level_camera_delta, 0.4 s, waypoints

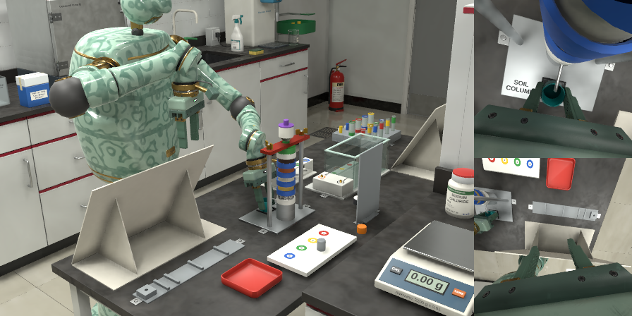R -136 454 1363, 0 100 1, -37 1 -93, 56. L 74 762 1619, 20 96 -18, -66 -1 -75, 39. Base. Camera 794, -1 35 94, 100 3 0

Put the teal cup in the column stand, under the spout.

R501500499 L501500499500500499515 B500500500
